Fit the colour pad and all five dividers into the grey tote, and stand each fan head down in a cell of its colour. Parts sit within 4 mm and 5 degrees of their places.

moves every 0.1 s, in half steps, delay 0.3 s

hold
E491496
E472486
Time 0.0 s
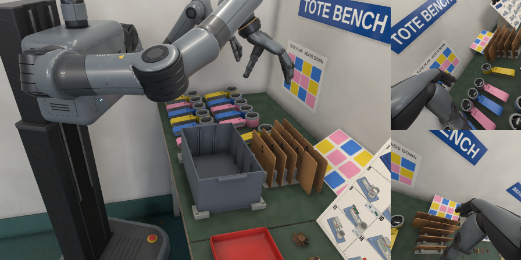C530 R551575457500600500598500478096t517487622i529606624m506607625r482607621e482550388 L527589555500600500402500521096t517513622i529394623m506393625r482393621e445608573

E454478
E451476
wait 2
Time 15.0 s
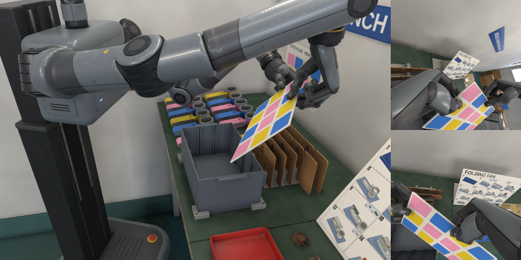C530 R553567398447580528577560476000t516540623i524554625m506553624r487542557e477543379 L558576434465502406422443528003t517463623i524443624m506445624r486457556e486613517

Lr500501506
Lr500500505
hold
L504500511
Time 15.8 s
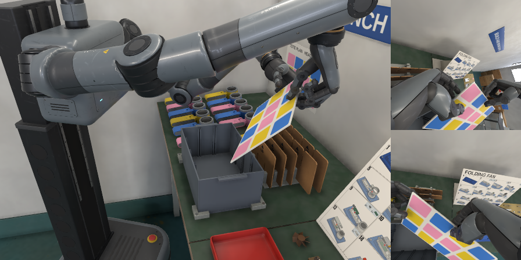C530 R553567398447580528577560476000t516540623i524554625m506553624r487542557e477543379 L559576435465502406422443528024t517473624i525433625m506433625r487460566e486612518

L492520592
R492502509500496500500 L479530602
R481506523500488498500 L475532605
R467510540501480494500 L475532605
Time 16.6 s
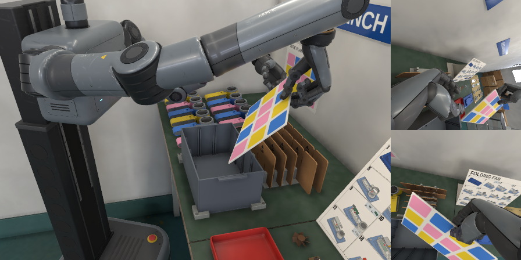C530 R547570406447582520582556488000t516540623i524554625m506553624r487542557e475549372 L555586477465502406422444528024t517473624i525433625m506433625r487460566e474619537

R427526587505454487500 L478532598
R432524582504456489500 L481526582
R438522573502460490500 L486520560
R451518560504468491500 L491512537
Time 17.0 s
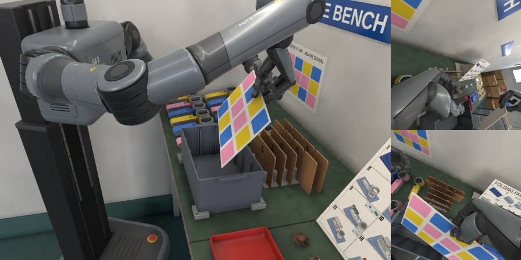C530 R533575422450586506586549514000t516540623i524554625m506553624r487542557e470553365 L550592497465502406422444528024t517473624i525433625m506433625r487460566e466621545

R465514542503476495500 L497504514
R479508524503486496500
R492504509 L500500498
R500500500500500500500t506530485i498480490m500488493r500501499
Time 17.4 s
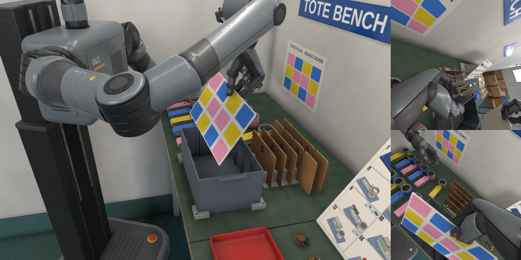C530 R522580436457590494583541538000t516540623i524554625m506553624r487542557e470557365 L547595508465502406422444528024t517473624i525433625m506433625r487460566e463621548

hold
hold
R502512500500500502500
R504526499
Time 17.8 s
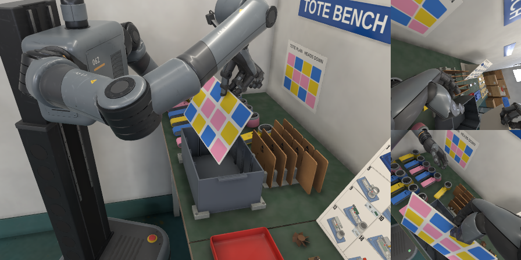C530 R520581438459591493581540542000t516540623i524553625m506553624r486543556e470557365 L547596508465502406422444528024t517473624i525433625m506433625r487460566e463621548

R504532499500500502500
R504530499
R502530498
R500530500
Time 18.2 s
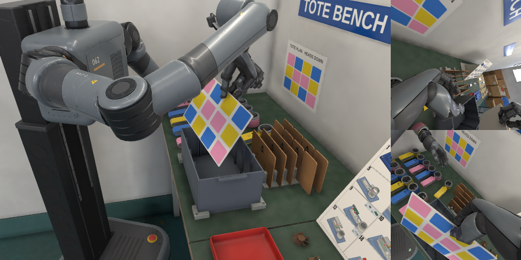C530 R520584438458590493581541542000t516540623i524553625m506553624r486543556e470559365 L547596508465502406422444528024t517473624i525433625m506433625r487460566e463621548

R500538500
R500546500
R500550500
R500554500
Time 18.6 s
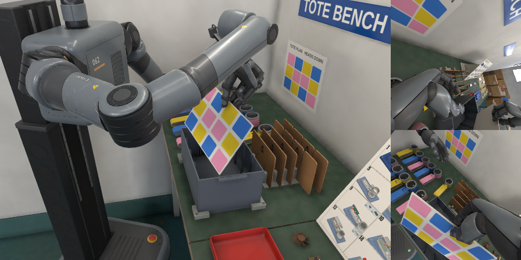C530 R521591438457590493581542542000t516540623i524553625m506553624r486543556e470562364 L547595508465502406422444528024t517473624i525433625m506433625r487460566e463621548

R500556502
R498558500
R498556500
R500554500
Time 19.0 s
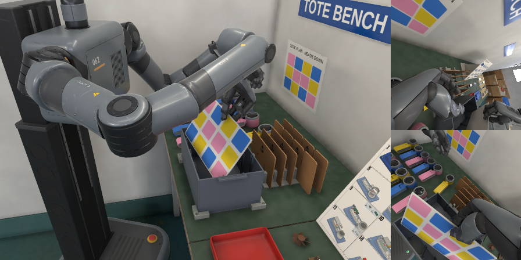C530 R521603438457590492581542542000t516540623i524553625m506553624r486543556e468567363 L547596508465502406422444528024t517473624i525433625m506433625r487460566e463621548

R500542498
R501530494500502500500
R505518495498504500500
R509510498496508499500
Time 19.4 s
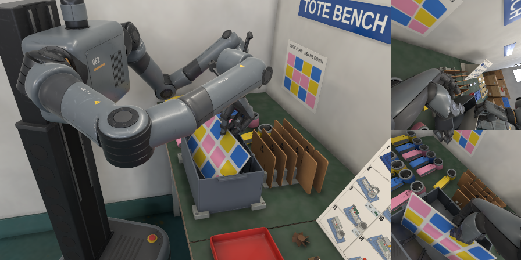C530 R521615438457590492581542542000t516540623i524553625m506553624r486543556e467572363 L547596508465502406422444528024t517473624i525433625m506433625r487460566e463621548

R510508500494512499500
R512510502492514498500
R514512503490516498500
R514510501490516498500
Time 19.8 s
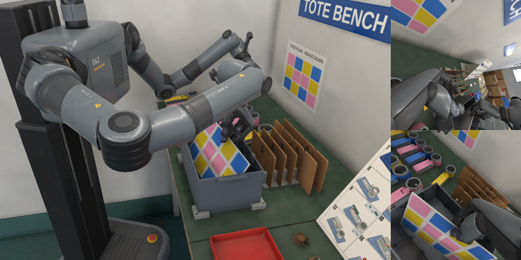C530 R523619437457590492583543536000t517540623i524553625m506553624r486543556e467573364 L547595508465502406422444528024t517473624i525433625m506433625r487460566e463621548

R510512502492512500500
R506514501493508503500
R502516500497504505500
R500514500499502506500
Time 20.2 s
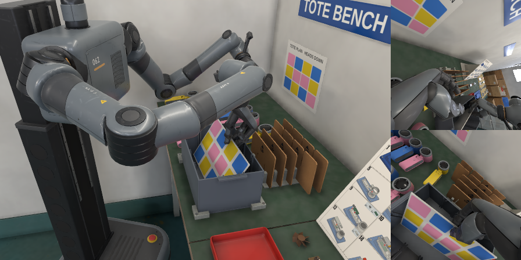C530 R525622438457590491586544524000t517540623i524553625m506553624r486543556e470572367 L547596508465502406422444528024t517473624i525433625m506433625r487460566e463621548

R498510500499500504500
hold
hold
hold
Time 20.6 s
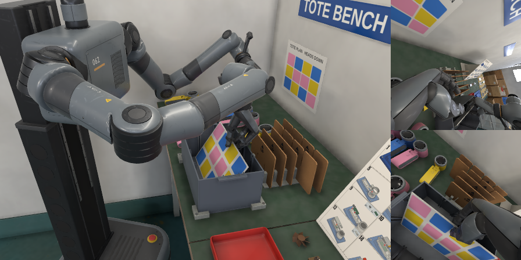C530 R526624439453588491585548521000t517540623i524553625m506553624r486543556e471572369 L547596508465502406422444528024t517473624i525433625m506433625r487460566e463621548

Rt503516494i499490496m500494497
Rt499500500i500499500m500499500
Rt500499500i500501500m500501500
Rt500499500i500502500m500502500
Rt500499500m500502500
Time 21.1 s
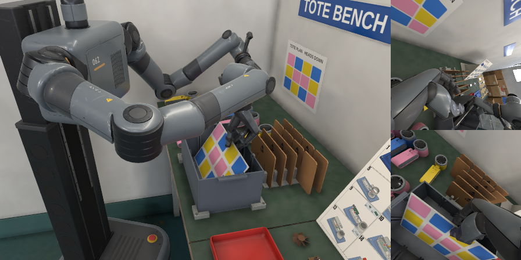C530 R526624439453588490585548521000t517539624i524554625m506554624r486543556e471572369 L547596508465502406422444528024t517473624i525433625m506433625r487460566e463621548

R498502500t500498500i500503500m500503500
Rt500493499i501508499m500510500r500498504
Rt500493499m500511500r500497506
Rt500495500m500513502r500498507
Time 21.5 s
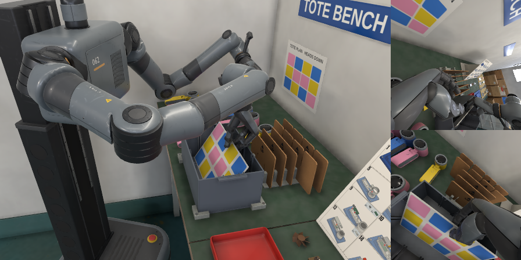C530 R525624438453588490585548521002t516537624i524556625m506555624r486543556e471572368 L547595508465502406422444528024t517473624i525433625m506433625r487460566e463621548

Rm500513502r500499506
R510500502m500512503r500500505
R517494506
R523482509m500508502
